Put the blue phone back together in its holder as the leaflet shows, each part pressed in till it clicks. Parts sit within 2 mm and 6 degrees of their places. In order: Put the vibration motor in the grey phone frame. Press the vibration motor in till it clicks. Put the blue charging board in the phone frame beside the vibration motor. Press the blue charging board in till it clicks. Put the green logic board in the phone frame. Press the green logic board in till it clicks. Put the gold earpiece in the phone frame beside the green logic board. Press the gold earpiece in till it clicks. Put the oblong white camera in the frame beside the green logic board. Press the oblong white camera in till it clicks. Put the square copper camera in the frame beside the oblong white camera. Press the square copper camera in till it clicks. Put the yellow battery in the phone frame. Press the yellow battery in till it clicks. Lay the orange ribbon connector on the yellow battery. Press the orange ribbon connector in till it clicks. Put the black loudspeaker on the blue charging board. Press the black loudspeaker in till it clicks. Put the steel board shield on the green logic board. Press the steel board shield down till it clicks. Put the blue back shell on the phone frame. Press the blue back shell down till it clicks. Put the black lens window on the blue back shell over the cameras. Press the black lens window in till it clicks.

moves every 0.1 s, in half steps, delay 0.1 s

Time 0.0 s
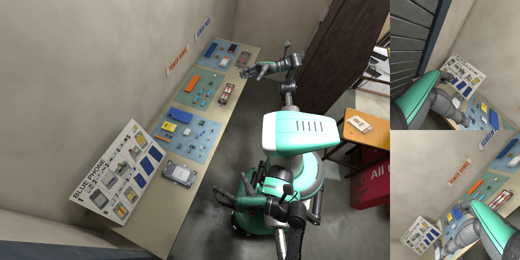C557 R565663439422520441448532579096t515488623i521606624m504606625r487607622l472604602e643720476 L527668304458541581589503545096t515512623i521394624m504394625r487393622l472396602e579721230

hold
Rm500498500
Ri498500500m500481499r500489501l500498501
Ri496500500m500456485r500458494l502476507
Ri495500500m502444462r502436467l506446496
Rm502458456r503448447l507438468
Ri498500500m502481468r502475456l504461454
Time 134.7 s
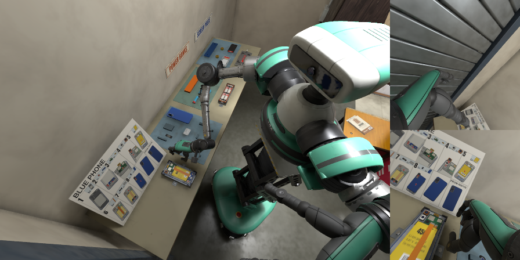C557 R468734362464592486414473544025t515519607i516575608m506544571r490540562l479539556e512652427 L523579259419541542547503588096t515512623i521394624m504394625r487393622l472396602e632617233

R466504595507506508500r500500502
R463510596511504497500l500500503
R459510591513504484500r500500502l500500501
R460514585511504474500e509468534
R466518573510504467500e504468522
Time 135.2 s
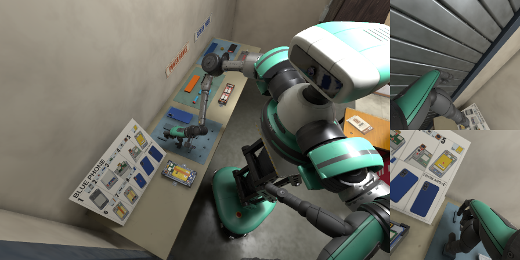C557 R459736387465593494416471545029t516516607i516578608m506544575r490540565l479539559e518650443 L523579259419541542547503588096t515512623i521394624m504394625r487393622l472396602e632617233

R469520563509502466500e499476511
R474522550507502470500
R482524538505502473500
R488518523504500480500
R492512511502500488500
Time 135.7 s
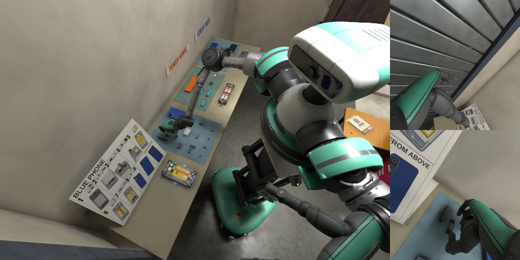C557 R453743401491600501411492545029t516516607i516578608m506544575r490540566l479539559e518644445 L523579259419541542547503588096t515512623i521394624m504394625r487393622l472396602e631617233

R495506504
R500502500499500497500
hold
hold
hold
R502508501502500501500
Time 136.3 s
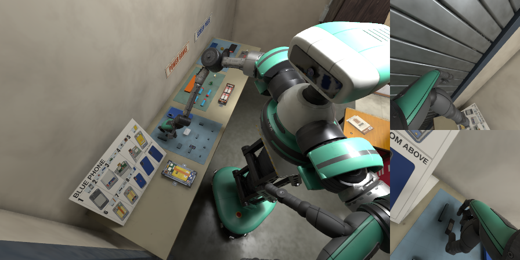C557 R452744402496600501411496545029t516516607i516578608m506544575r490540566l479539559e518644445 L523579259419541542547503588096t515512623i521394624m504394625r487393622l472396602e631617233

R502516501502498501500
R502522501
R502520501
R502518501
R500514500
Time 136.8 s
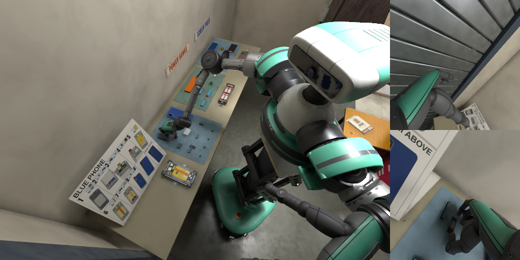C557 R453748403496600502411495544029t516516607i516578608m506544575r490540566l479539559e518647443 L523579259419541542547503588096t515512623i521394624m504394625r487393622l472396602e631617233

R501508498
hold
R500502500
Rt500499500
Rt500502500i500497500
Rt501505500i501495500
hold
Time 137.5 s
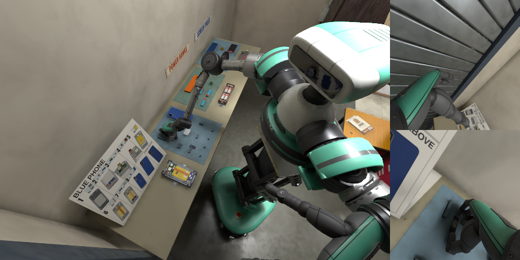C557 R453750402496600501411495544029t516517607i516577608m506544575r490540566l479539559e517648443 L523579259419541542547503588096t515512623i521394624m504394625r487393622l472396602e631617233

Rt501505500i501495500
Rt500499500i500499500
Rt500501499i500497499m500500499r500500499
Rt500503499i500496498m500500497r500500497l501500497
Ri500496499
Rm500500497r500500497
Rm500500497r500500497l500500498
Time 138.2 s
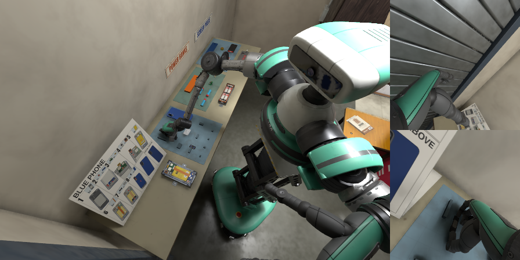C557 R453750402495600501411495544024t517520606i516574607m506544572r490540563l479539557e517648442 L523579259419541542547503588096t515512623i521394624m504394625r487393622l472396602e631617233

Rm500500497l500500498
Rm500500497r500500497l500501498
hold
Rm500500497r500501498l500501498
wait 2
R500494500m500501498r500501499l500501499
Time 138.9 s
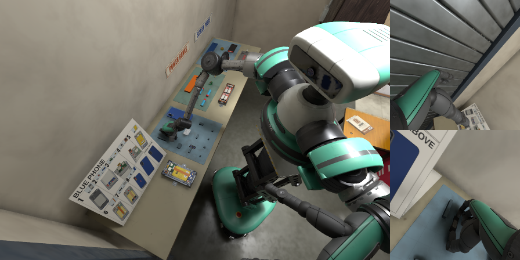C557 R453750402495600501411495544024t517520606i516574608m507544566r490541559l479540553e517648442 L523579259419541542547503588096t515512623i521394624m504394625r487393622l472396602e631617233

R501486498500498500500
R505478491499494506500
R512474481499488515500e504486514
R522470466499478524500
R531468451500466530500
